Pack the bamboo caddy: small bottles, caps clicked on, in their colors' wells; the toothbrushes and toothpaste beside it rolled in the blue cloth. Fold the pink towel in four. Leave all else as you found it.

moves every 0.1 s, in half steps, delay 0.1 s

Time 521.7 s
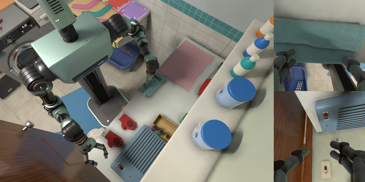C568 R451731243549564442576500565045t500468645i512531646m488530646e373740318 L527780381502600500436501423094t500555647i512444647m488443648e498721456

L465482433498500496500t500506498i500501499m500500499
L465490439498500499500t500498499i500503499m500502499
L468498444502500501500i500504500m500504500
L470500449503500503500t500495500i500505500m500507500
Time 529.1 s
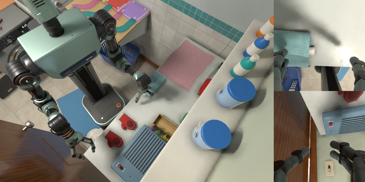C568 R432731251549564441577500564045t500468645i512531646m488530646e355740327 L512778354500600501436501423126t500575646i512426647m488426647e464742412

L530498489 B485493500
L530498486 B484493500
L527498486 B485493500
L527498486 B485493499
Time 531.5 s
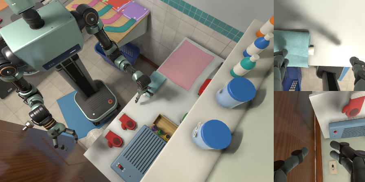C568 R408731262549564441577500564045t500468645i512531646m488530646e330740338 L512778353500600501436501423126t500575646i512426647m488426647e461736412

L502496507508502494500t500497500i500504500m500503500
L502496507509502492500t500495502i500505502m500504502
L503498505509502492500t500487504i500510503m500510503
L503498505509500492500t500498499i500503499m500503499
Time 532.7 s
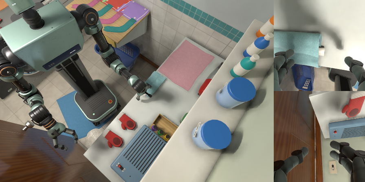C568 R408731262549564441577500564045t500468645i512531646m488530646e330740338 L515778357518596519436526428105t500562645i512440646m488439646e454736405

L499498504509502492500t500492500i500506500m500505500
L499498504509502492500t500490500i500506500m500506500
L501498506511502491500i500506500m500506500
L502498504509502489500t500496500i500506500m500506500
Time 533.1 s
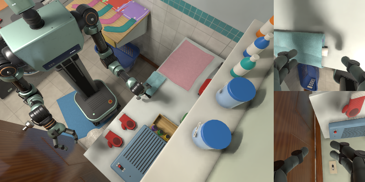C568 R408731262549564441577500564045t500468645i512531646m488530646e330740338 L515778358524593526437536431091t500555645i512447646m488445646e451736403

L500500503508502491500t500495500i500505500m500506500
L500500503509500492500t500497500i500506500m500506500
L500500503511500491500t500494500i500505500m500506500
L499498502511502491500i500506500m500506500
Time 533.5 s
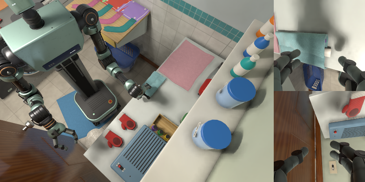C568 R408731262549564441577500564045t500468645i512531646m488530646e330740338 L516778358530590533439545434079t500549645i512453646m488452646e448736400

L499498502511502491500t500498500i500505500m500505500
L499498502509502492500t500495500i500505500m500505500
L499500502508502491500t500498500i500504500m500505500
L499502502506500492500t500495500
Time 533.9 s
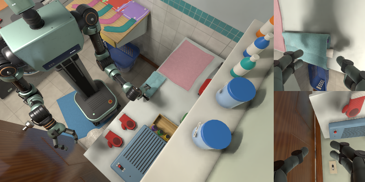C568 R408731262549564441577500564045t500468645i512531646m488530646e330740338 L516778358536585539442553439069t500545645i512459646m488458646e445736398

L499510502504500495500t500498500i500502500m500502500
L499518502t500490499i500508500m500507500
L497516503t500497500i500502500m500502500
Lt500491499i500507499m500507499
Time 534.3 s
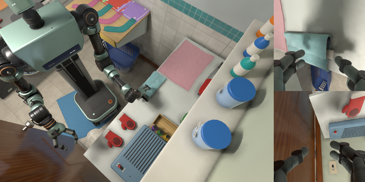C568 R408731262549564441577500564045t500468645i512531646m488530646e330740338 L516780358540582541444557441060t500540645i512463646m488462646e444735397

L500498503t500503500i500497500m500497500
hold
hold
hold
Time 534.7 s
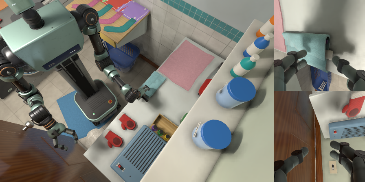C568 R408731262549564441577500564045t500468645i512531646m488530646e330740338 L516781358540582541444557441056t500537645i512464646m488464646e444736397

L499500502
L499506502
L500510503
L499510504
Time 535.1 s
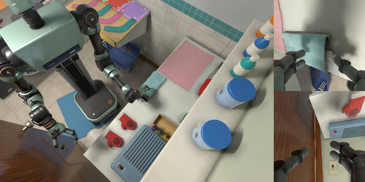C568 R408731262549564441577500564045t500468645i512531646m488530646e330740338 L516782358540582541444557441060t500539645i512463646m488462646e444736397

L501508506
L501504506
L505500507503500500500
L506498508
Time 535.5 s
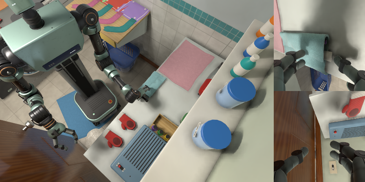C568 R408731262549564441577500564045t500468645i512531646m488530646e330740338 L516784359540582541444557441060t500539645i512463646m488462646e444736398

L508498509501500498500
L507498511501500498500
L507496511503500497500
L507496511503500497500
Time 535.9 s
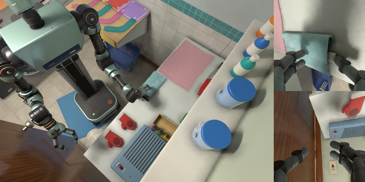C568 R408731262549564441577500564045t500468645i512531646m488530646e330740338 L518783361540581543444559442060t500540645i512463646m488462646e445736398

L508496509503500497500
L508496509503500497500
L506496508503500497500
L505496509
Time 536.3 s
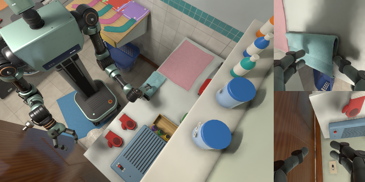C568 R408731262549564441577500564045t500468645i512531646m488530646e330740338 L520783363542579545446562443060t500540645i512463646m488462646e446736399

L507496511501500498500
L507498511503500497500
L507498511
L507498511501500498500
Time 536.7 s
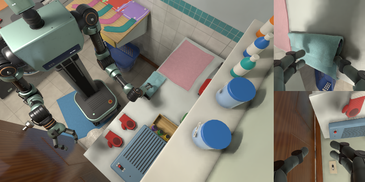C568 R408731262549564441577500564045t500468645i512531646m488530646e330740338 L521782364544577546447563444060t500540645i512463646m488462646e446736400

L506498508501500498500
L505498507
hold
Lt500499501
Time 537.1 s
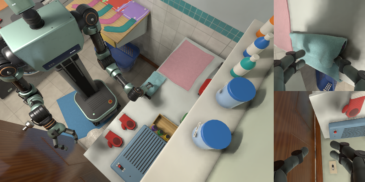C568 R408731262549564441577500564045t500468645i512531646m488530646e330740338 L523782366544577546447564444060t500540645i512463646m488462646e447736401

hold
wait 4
L500498503
L502498507501500498500
L504498511
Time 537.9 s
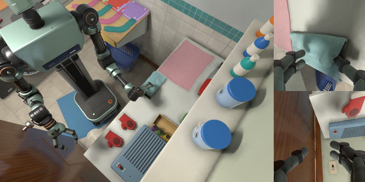C568 R408731262549564441577500564045t500468645i512531646m488530646e330740338 L523782366544577546447564444059t500539646i512463646m488462646e447736401

L505498512501500498500
L505498512
L504498511501500498500t500500499
L504498511
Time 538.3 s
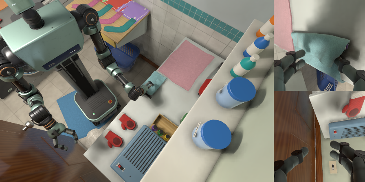C568 R408731262549564441577500564045t500468645i512531646m488530646e330740338 L524782368545576547448565445059t500539646i512463646m488462646e447737402

hold
hold
L500500503
hold
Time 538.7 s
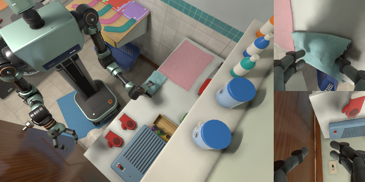C568 R408731262549564441577500564045t500468645i512531646m488530646e330740338 L524782369545575548448566445060t500539645i512463646m488462646e448737403

hold
L484496484497500503500
L469492469492500506500
L464478465484500513500
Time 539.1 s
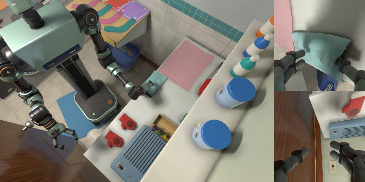C568 R408731262549564441577500564045t500468645i512531646m488530646e330740338 L524782368545576547447565445060t500539645i512463646m488462646e447737402

L469466474479500519500
L481462489482500519500
L492468501487500513500
L499480504494500508500
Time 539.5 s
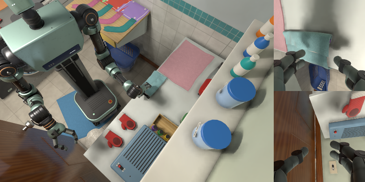C568 R407731262549564441577500564045t500468645i512531646m488530646e330740338 L517777362535586537441551438060t500539645i512463646m488462646e446737401

hold
hold
hold
L497496503499506502500t500501500i500498500m500499500
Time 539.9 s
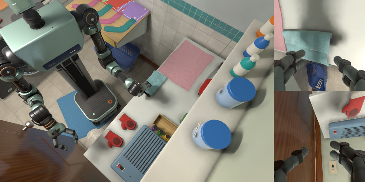C568 R408731262549564441577500564045t500468645i512531646m488530646e330740338 L517774362532588534439547437060t500539645i512463646m488462646e448737402

L496494505497516503500t500503500i500496500m500497500
L496494507499524504500
L495492509499528507500t500504500i500496500m500496500
L494492508498530509500t500503500i500497500m500496500
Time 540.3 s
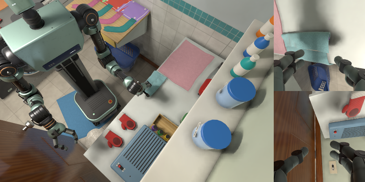C568 R408731262549564441577500564045t500468645i512531646m488530646e330740338 L516774362534589530432545443064t500541645i512460646m488460646e447738405

L492494509499532507500t500504500i500496500m500496500
L492492509499534507500t500504500i500496500m500496500
L492492509498534509500
L494494510498532509500t500504500i500496500m500496500
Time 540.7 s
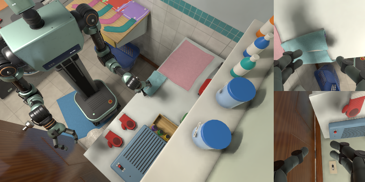C568 R408731262549564441577500564045t500468645i512531646m488530646e330740338 L515772364535591521417541461072t500545645i512456646m488456646e445739410

L492496509498532509500
L492494509498534509500t500504500i500495500m500495500
L492494509498534509500i500497500m500497500
L494496510499532507500t500505500i500495500m500495500
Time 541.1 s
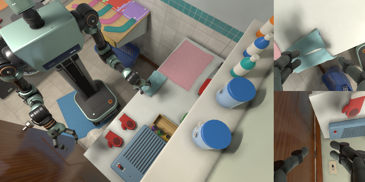C568 R408731262549564441577500564045t500468645i512531646m488530646e330740338 L514771365533594511408534483079t500549645i512452646m488452646e446740417

L492498509499532507500t500503500i500497500m500497500
L492498509501534506500t500504500i500496500m500496500
L492498509502534501500
L491498508503534497500t500504500i500496500m500496500
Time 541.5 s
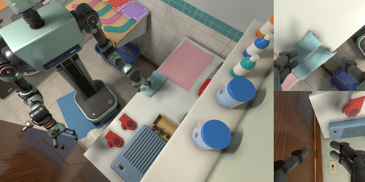C568 R408731262549564441577500564045t500468645i512531646m488530646e330740338 L512771367530595503405530506087t500553645i512448646m488448646e449740425

L489498509504532495500t500502500i500498500m500498500
L489500509504534495500t500504500i500496500m500496500
L491500508502534494500t500502500i500498500m500498500
L491500508502534494500t500504500i500496500m500496500
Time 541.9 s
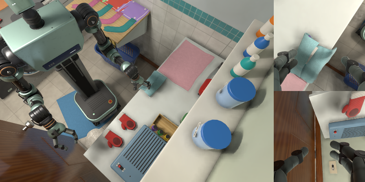C568 R408731262549564441577500564045t500468645i512531646m488530646e330740338 L510771368533595498410532530094t500556645i512445647m488445647e446741430

L489500509504534495500
L489500509504534495500t500504500i500496500m500496500
L489500509502534494500
L491500511504532495500t500503500i500497500m500497500
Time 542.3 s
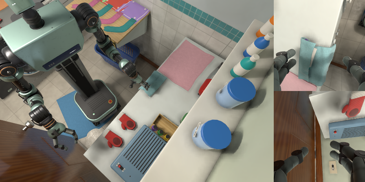C568 R408731262549564441577500564045t500468645i512531646m488530646e330740338 L509771369535593491422534553101t500560645i512441647m488441647e444741436

L491500511504534495500
L489500509502534494500t500503500i500497500m500497500
L488500511502534494500i500497500m500497500
L488500511504534495500t500503500i500497500m500497500
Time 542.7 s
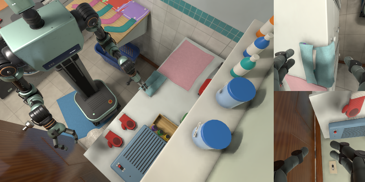C568 R408731262549564441577500564045t500468645i512531646m488530646e330740338 L507772371536592485440535572107t500563645i512439647m488439647e444739444

L489502509504534495500t500503500i500497500m500497500
L489502509504532493500
L488502511505530488500t500502500i500498500m500498500
L485504511506530487500
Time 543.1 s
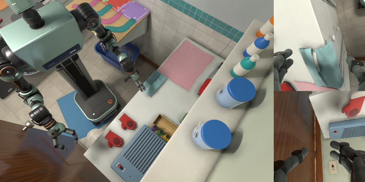C568 R408731262549564441577500564045t500468645i512531646m488530646e330740338 L505772373535591479461535585115t500567645i512435647m488435647e445737452

L487504510507530485500t500501500i500498500m500498500
L488506511508530484500
L488506511507530482500t500501500m500498500
L487508510506530484500i500499500m500499500
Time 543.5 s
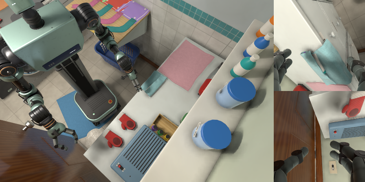C568 R408731262549564441577500564045t500468645i512531646m488530646e330740338 L502774375540588475485533593118t500568645i512433647m488433647e439736457

L485510511507530485500t500502500i500499500m500499500
L487512513507528485500
L487512513506530484500i500499500m500499500
L487512513507530482500
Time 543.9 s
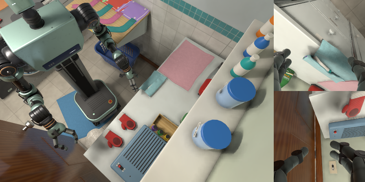C568 R408731262549564441577500564045t500468645i512531646m488530646e330740338 L500776377544585470510528595121t500570645i512431647m488431647e434734462

L487514513507528482500t500501500i500499500m500499500
L484516513506530484500i500499500m500499500
L484518513506530484500
L486520514505528481500
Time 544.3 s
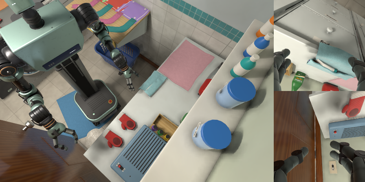C568 R408731262549564441577500564045t500468645i512531646m488530646e330740338 L497779379547581464534521592124t500571645i512430646m488430646e430730469

L486524514504526477500
L484530513502524476500
L483536512501522474500
L483534512498520477500
